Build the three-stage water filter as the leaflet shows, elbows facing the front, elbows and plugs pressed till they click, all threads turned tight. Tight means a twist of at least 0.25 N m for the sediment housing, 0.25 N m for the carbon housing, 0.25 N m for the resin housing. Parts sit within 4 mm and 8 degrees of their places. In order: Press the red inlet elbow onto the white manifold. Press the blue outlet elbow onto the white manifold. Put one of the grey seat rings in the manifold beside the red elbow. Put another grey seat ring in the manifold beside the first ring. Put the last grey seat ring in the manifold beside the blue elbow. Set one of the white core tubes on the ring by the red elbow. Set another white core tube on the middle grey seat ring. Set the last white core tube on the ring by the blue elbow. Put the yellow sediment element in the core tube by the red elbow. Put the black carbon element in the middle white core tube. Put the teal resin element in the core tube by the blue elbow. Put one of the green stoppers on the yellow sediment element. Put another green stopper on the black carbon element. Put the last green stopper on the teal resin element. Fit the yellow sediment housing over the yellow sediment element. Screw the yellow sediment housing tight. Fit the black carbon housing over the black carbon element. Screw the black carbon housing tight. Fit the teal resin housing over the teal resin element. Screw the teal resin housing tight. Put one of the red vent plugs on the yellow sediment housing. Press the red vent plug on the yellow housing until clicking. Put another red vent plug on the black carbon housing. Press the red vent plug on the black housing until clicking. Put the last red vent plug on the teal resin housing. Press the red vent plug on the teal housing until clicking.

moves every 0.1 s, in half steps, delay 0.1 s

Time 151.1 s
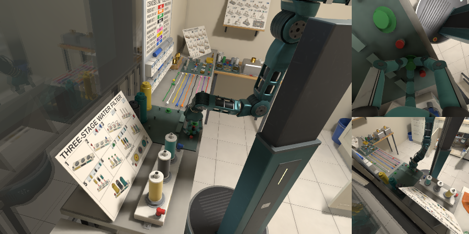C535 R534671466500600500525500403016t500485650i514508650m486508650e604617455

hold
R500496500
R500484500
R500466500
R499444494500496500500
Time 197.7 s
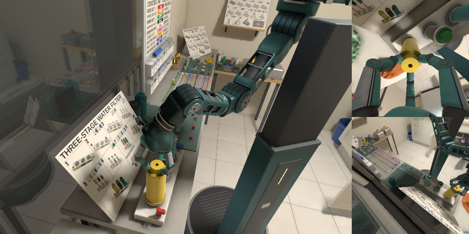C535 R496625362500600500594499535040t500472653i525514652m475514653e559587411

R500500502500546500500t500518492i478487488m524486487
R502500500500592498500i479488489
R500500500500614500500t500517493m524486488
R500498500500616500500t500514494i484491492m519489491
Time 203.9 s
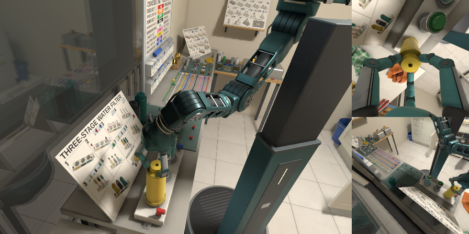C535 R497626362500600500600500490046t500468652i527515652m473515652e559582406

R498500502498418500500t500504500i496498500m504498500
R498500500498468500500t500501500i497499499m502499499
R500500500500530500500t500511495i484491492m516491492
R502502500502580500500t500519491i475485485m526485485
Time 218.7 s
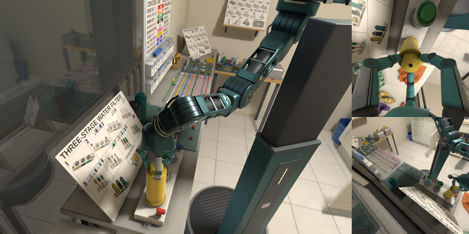C535 R496627362500600500595499469049t500467652i529516652m471517652e557577402

R498500502500384500500t500504500i497498500m504498500
R498500502500394502500
R498498502498438502500t500504500i497498500m504498500
R500500500500490500500t500504500i497498500m504498500
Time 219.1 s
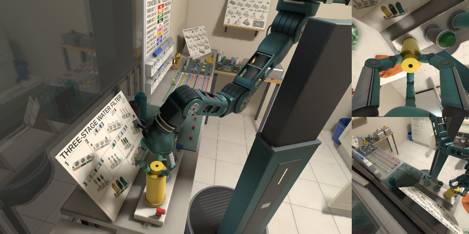C535 R496627362500600500593500536043t500470652i526515652m474515652e560587411

R502500500500552498500i497498501
R502502500500594500500t500499500i499500500m501499500
R500502500500614500500t500511496i486492494m514492494
R500500500502614500500
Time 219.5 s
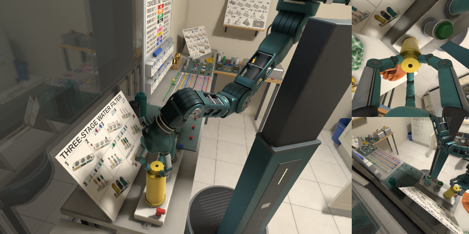C535 R497627362500600500600500503039t500472652i524514652m476514652e560586409

R498498500502602500500t500503499i497498499m503498499
R500498500500590502500t500499500i502501501m498501500
R500498500500572502500t500498501i503502501m497502501
Rt500497500i503502500m497502500
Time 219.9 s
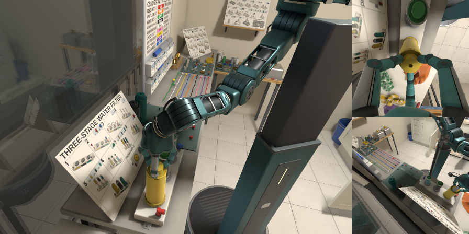C535 R496627362500600500579500438039t500472652i524514652m477514652e556572400

R500500500500498500500t500497500i503502500m497502500
R502502500500454500500t500496500i503502500m496502500
R502500500500422500500
R502500502500402500500
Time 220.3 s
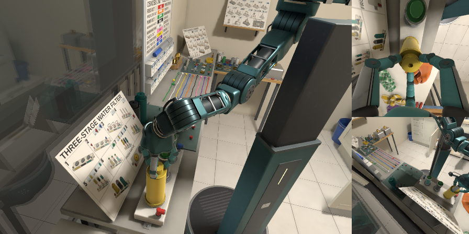C535 R496627362500600500585500447047t500468652i527516652m473516652e556571399

R500500502500390500500t500501500i499500500m501499500
R498502502500384500500t500505500i496498500m504498500
R498500502500384500500
R498500502498418500500t500505500i496498500m504498500
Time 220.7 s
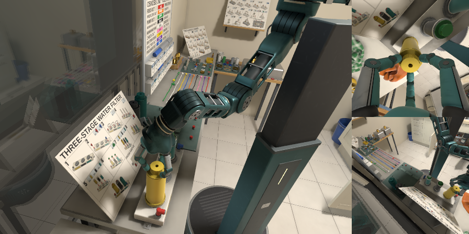C535 R497627362500600500598500521044t500470653i526515652m474515652e560585408

R498500500498468500500t500502499m502499499
R500500500500530500500t500510496i488493495m512493495
R502500500502580500500t500520491i475486487m525486487
R502500500500610500500t500524489i471483482m530483482
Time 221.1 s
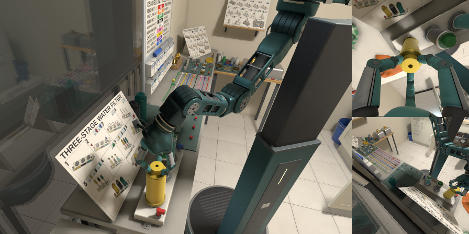C535 R496627362500600500595500530036t500474652i522513652m477513652e560587411

R500500498500616500500t500525488i470483481m531482480
R500500498500608500500t500526487i470482480m532482479
R500500498502594500500t500525487i471483481m531482480
R500500498500584500500t500524488i472484482m530483481
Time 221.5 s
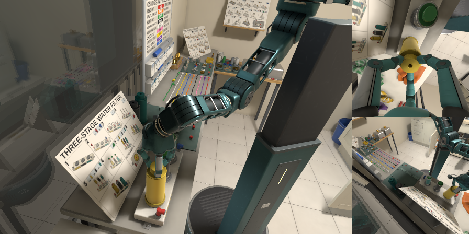C535 R497627362500600500590500456033t500475651i521512651m478513651e558578403

R498498500500556500500m529483482
R500498500500526500500
hold
hold
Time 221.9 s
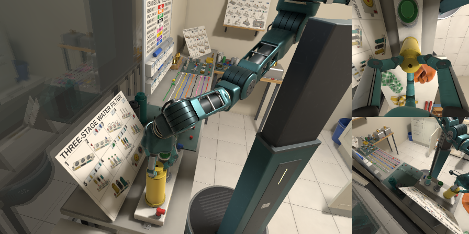C535 R497627362499600500570501429033t500475651i521512651m478513651e554566398

Rt500523489i473484483
hold
Rt500515494i483490491m518489491
R498498500500498500500t500503499i497498499m503498499
R498498500500494500500t500499500i501500500m499500500
R500500500500492500500t500499500i501500500m499501500
R500500500500478498500t500498500i501501500m499501500
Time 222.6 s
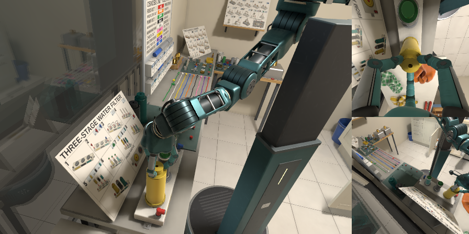C535 R496627362500600500572500430037t500474652i523513652m477514652e554566398

R500500500500446498500t500498500m499501500
R500502500500416500500t500497499i502501499m497501499
R500502502500398500500m498501500
R500500502500390500500t500501501i501501500m501499500
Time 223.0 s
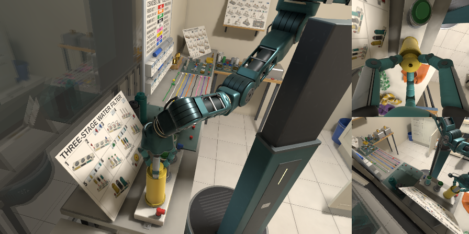C535 R496627362500600500591500458041t500471652i525514652m475514652e557576402

R500500502500386500500t500506501i502501501
R500500502500390500500t500508501i502501501m503498500
R498500502498426500500t500501500m503498500
Rt500498500m503498501
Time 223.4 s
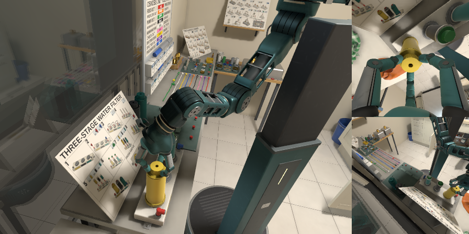C535 R496627362500600501594500534040t500473653i527515652m476514652e560587411

R502502500500500500500t500510496i488493496m511493495
R502500500502512500500t500521492i476486489m523487488
R502502502502548500500t500525489i472484485m527484483
R502500502500588500500t500522489i477487487m524486485
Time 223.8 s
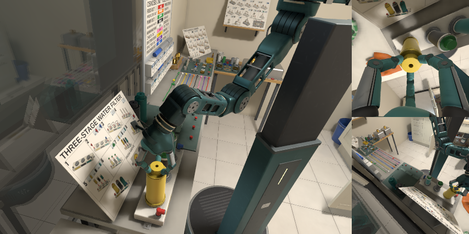C535 R496627362500600500590500543035t500474652i523513651m478513652e559588412

R502500500500612500500t500524488i475485485m528484483
R502500500500616500500t500527486i472484482m531482480
R502500500500606502500t500528485i470483481m532481478
R502500498502592502500
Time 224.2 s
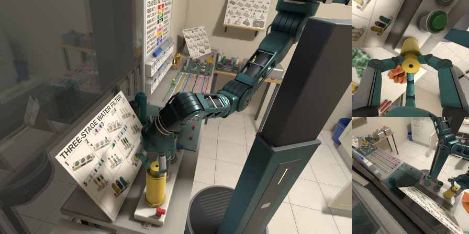C535 R496627362501600500599499487033t500475652i522513651m478513651e558580405

R502498498502578500500
R502498498502550500500
hold
R502498498500506500500
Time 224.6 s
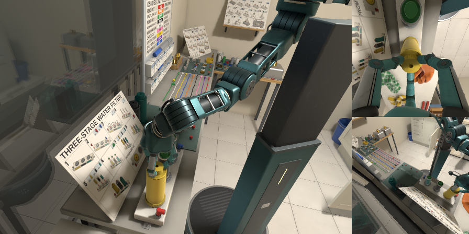C535 R496627362500600500573500431033t500476651i522513651m478513651e554566398

hold
hold
R502498498500502500500t500521490i477487487m525485485
R502498498500500500500t500507497i492495496m509494496
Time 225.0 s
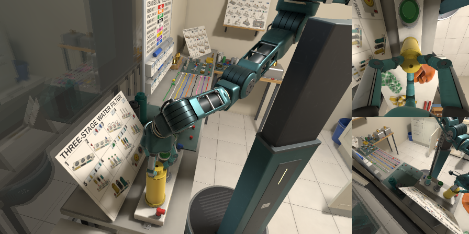C535 R496627362500600500572500430033t500476651i522513651m478513651e554566398

R502498498500498500500t500499500i501500500m500500501
R502498498500490500500t500499500m499500500
R502500498500458500500t500499500i501501500m499501500
R502500498500426500500t500499500i501501500m498501500
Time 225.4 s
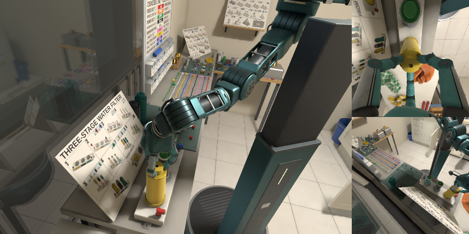C535 R496627362500600500575500433037t500473652i524514651m477513652e554568398

R502500500500404500500t500498499i503502500m497502500
R500500502500392500500t500499500i502501501m499501501
R501500504500386502500i498499501m503498500
R498500502500386502500t500499501i498499501
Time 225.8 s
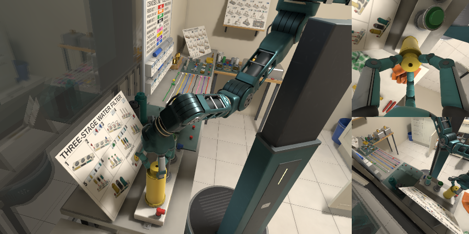C535 R497627361501600500599499489042t500471652i526515651m475515652e559582406

R498500502500414500500i497498500m504498500
R498500502500458500500t500499500i496498500m501500500
R498500502500492500500t500508498i491495497m509495497
R500502500500508500500t500519492i478488489m522487488
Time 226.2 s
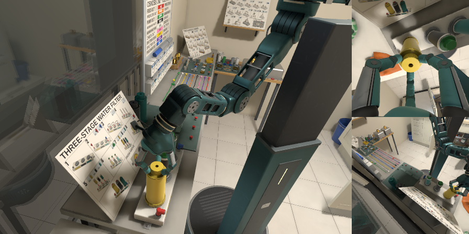C535 R496627362500600500589500546040t500470653i524514652m476514653e559588412

R500500500500536500500t500527487i468481479m533481478
R500500500500576500500t500525487i467481477m534480476
R500500500500606500500
R502500502500618500500i467481478m532482478
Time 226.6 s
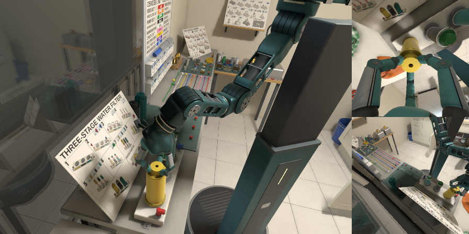C535 R496627361500600500597500523033t500476651i522513652m479512651e560586410

R503500504500612500500m530483480
R502500500500600502500
R496500503502590502500
R495500505502566500500i471483481m530483481
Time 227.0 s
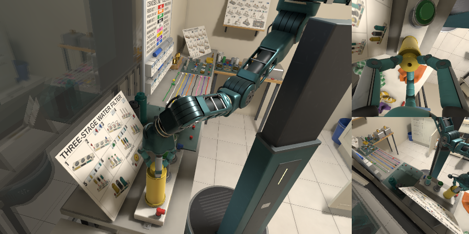C535 R497627361500600499588500453033t500472652i520512651m480511651e557575401

Rt500527486i469481479m529484481
R505500503500512500500
Rt500524488i466480478
hold
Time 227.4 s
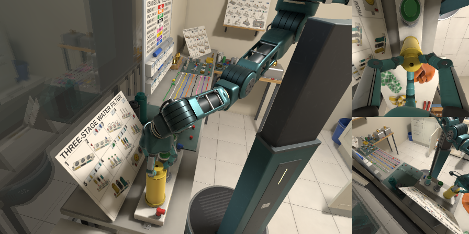C535 R496627361500600500572500431033t500476651i524514652m481511650e554565398

Rt500522489i469481481m526486484
R504500501500504500500t500510496i485491494m513493494
R502500500500500500500t500499500i500500501m500500501
R502500500500496500500t500499500m499500500
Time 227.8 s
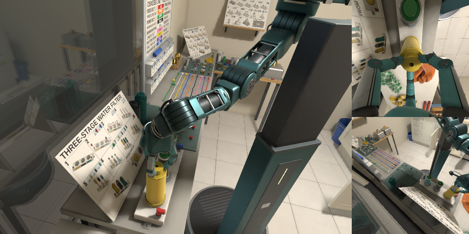C535 R496627361500600500573500431034t500475651i525514652m481511651e554566398

R502502500500496500500t500498500i501500500m499501500
R500500500500490500500t500499499i501500499m499501499
R500498500500480500500t500497500i503502499m497502500
R500492500500472500500t500493501i505503500m491505501
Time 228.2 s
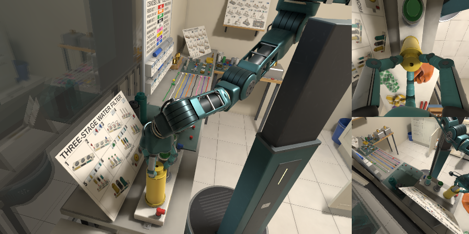C535 R496627361500600500577500436039t500472651i527515652m479512651e554567398

R502484500500468500500t500497501i502501500m495503501
R500478500500476500500t500493501i505503500m492505501
R500476500500488500500i503501501
R500484500
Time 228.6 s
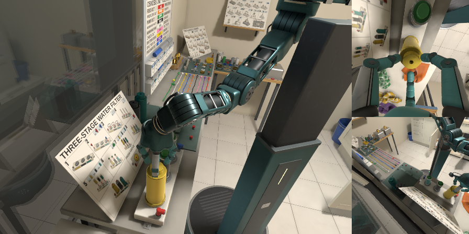C535 R496624361500600500588500452052t500466652i531518652m471517652e556573400

R500492500i501500500
Rt500499500
Rm499501500
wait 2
R500498500
R500486500e500488500
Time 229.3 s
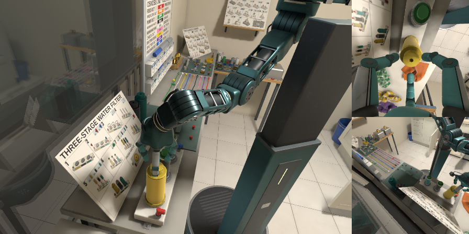C535 R496622361500600500588500452058t500463652i532519652m468519652e556573401

R500470500e500470500
R500454500e500456500
R502450500e500454500
R502454500e500456500
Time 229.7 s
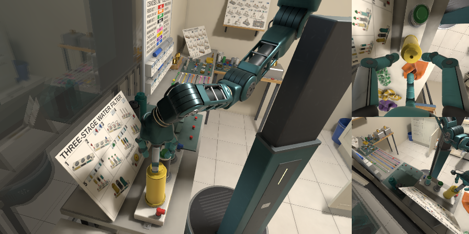C535 R496617361500600500588500452058t500463652i533519652m468519652e556568400

R500466500e502462500
Re502478502
hold
hold
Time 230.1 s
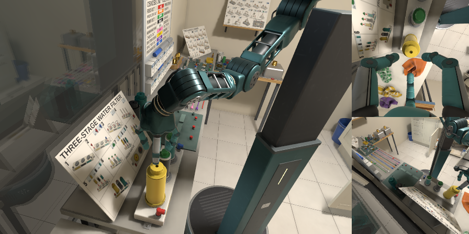C535 R496609361500600500588500452058t500463652i533519652m468519652e556560400

R500498500
hold
B501500500
B510500500
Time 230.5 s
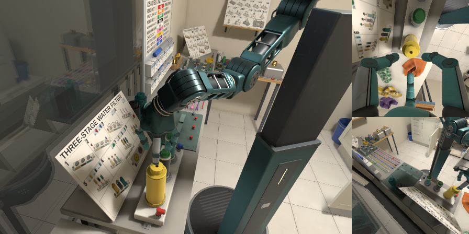C535 R496610361500600500588500452058t500463652i533519652m468519652e556561400

B525500500
B539500500
B542500500
B534500500
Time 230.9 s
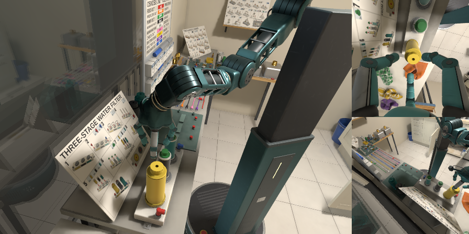C535 R493610370500600501588500452058t500463652i533519652m468519652e553560408

B518500500
hold
hold
hold
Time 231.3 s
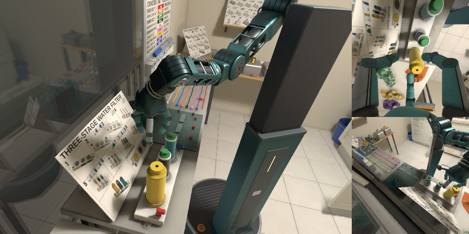C535 R490610379500600499588499452058t500463652i533519652m468519652e550561418

hold
hold
hold
hold
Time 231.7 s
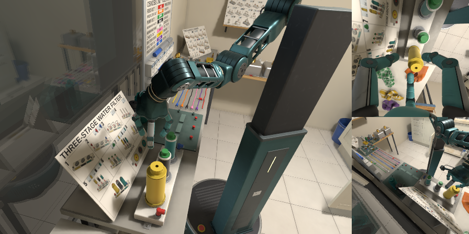C535 R490610378500600500588500452058t500463652i533519652m468519652e551560417

hold
hold
hold
R497482506
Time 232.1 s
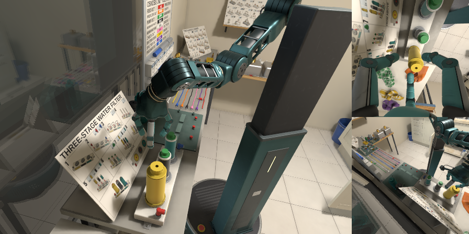C535 R490610377500600500588500452058t500463652i533519652m468519652e551561417

R494464517
R490448532500496500500
R486446546500492500500
R475452568500490500500
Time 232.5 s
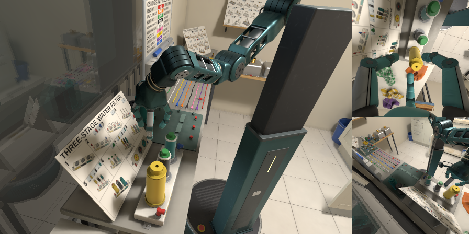C535 R489602382500600500589500454058t500463652i533519652m468519652e550561418

R469464587500490500500
R465478602500488500500
R464486606500488500500
R464494606502488500500
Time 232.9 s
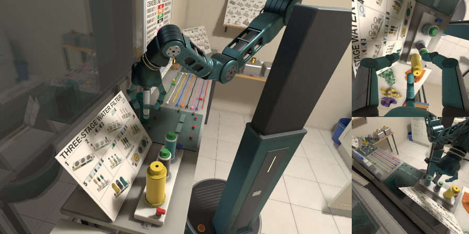C535 R484596397500600500591500460058t500463652i533519652m468519652e546567427

R465498602502488500500
R465504600500488500500
R463506600500488500500
R464512604500490500500
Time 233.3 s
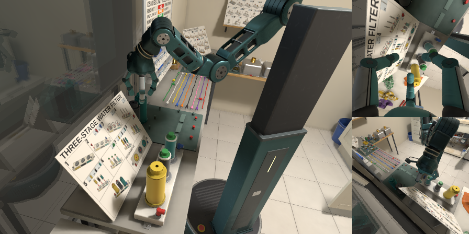C535 R475595420500600500595500469058t500463652i533519652m468519652e543572439

R464514604500490500500
R465522602500490500500
R467526597500488500500
R469536595500488502500
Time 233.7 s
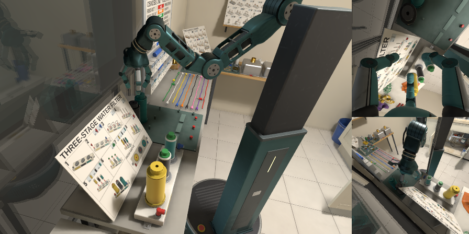C535 R468599441500600500597500476058t500463652i533519652m468519652e540575452

R468546591500490502500
R471562583500490500500
R476570572500492500500
R483578553500494500500
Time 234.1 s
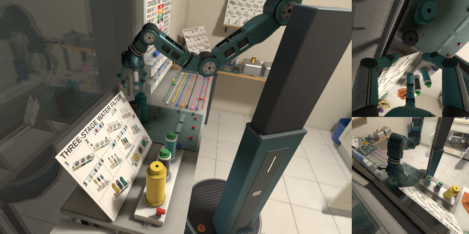C535 R462610459501600500599499483058t500463652i533519652m468519652e539577463

R488578534500496502500
R494566517
R497548508
R500526502
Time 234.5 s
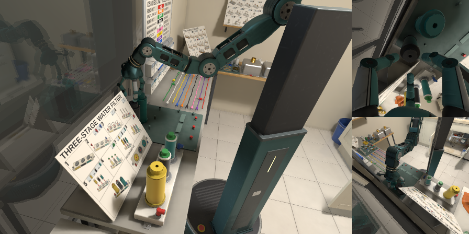C535 R459623466500600500599500486058t500463652i533519652m468519652e541579468

hold
hold
hold
hold
hold
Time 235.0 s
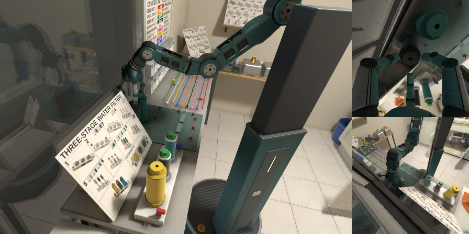C535 R459626466500600500599500486058t500463652i533519652m468519652e542580468

hold
R498498500
hold
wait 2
R502518500
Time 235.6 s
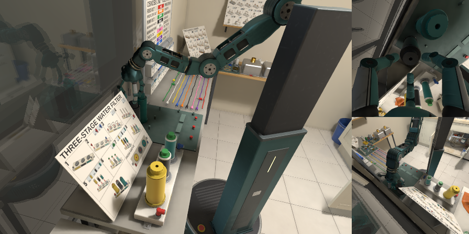C535 R459626466500600500599500486058t500463652i533519652m468519652e542580468

R502534500
R502542500
R498534500
R500520500
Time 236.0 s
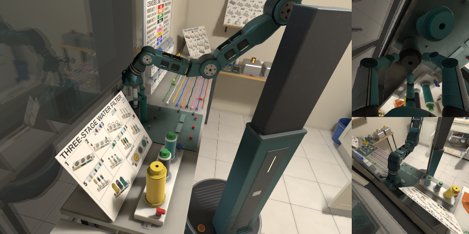C535 R459632466500600500599500486058t500463652i533519652m468519652e542581468

hold
R500500500
Rt500502500i498499500m502499500
Rt500508500i493496500m507496500
Rt500511500i490494500m510494500
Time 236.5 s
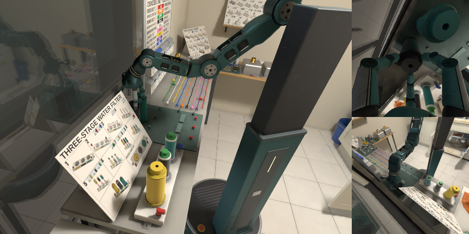C535 R459634466500600500599500486058t500463652i532519652m468519652e542581468

Rt500504499i494497499m505497499
Rt500519492i475486488m524486488
Rt500503500i498499500m502499500
Rt500512496i484491493m515491494
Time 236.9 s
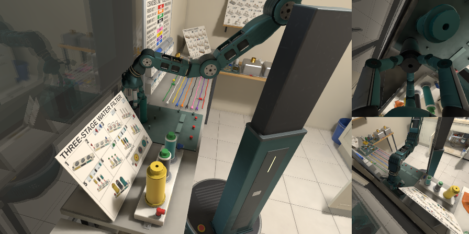C535 R459634466500600500599500486035t500474651i522513651m478513650e542581468

Rt500529485i465480475m534480476
Rt500542471i453473453m547473454
Rt500538475i455474459m543475460
Rt500534478i458476464m540477466
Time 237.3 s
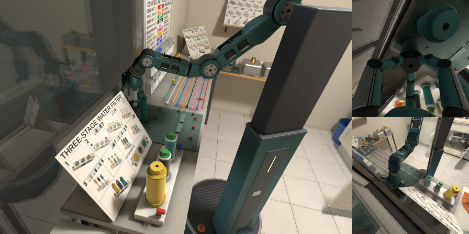C535 R459634466500600500599500486032t500476650i522513651m480512650e542581468

Rt500532481i459476467m539478469
hold
Rm538478470
Rt500531481m538479470
Rt500531482i460477468
Rm538479471
hold
R502502502
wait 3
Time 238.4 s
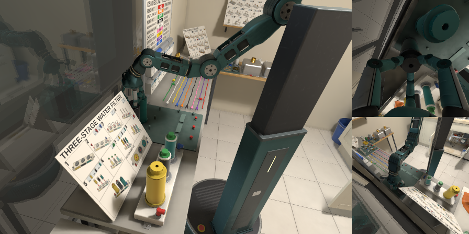C535 R459634466500600500599500486032t500476650i522513651m480512650e543581468

R498486502502500502500
R495468505503500504500m538480471
R487442506503500508500m538480471
R481424509506500511500m538480471
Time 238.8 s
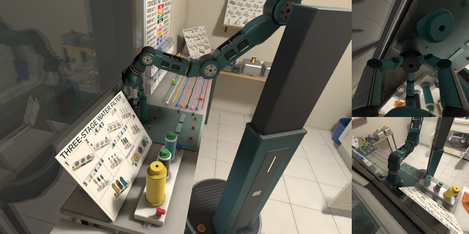C535 R459630467498600501599502486032t500476650i522513651m480512650e543581468

R473402506508502515500t500530482m538480471
R468386500510504517500m538480471
R464376491510506517500m538480471
R465374481508508515500t500531482i459477467m538480470
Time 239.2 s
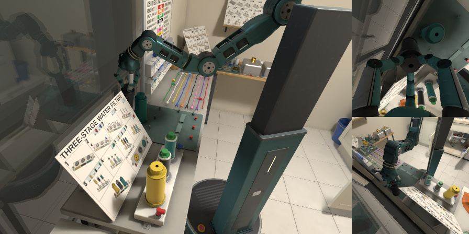C535 R453610468488599507598513485032t500476650i522513651m480512650e540578467

R470374470506508515500m538480470
R478376459505506520500m539480470
R492382445501506524500m538480470
R509390432498504529500m538480471
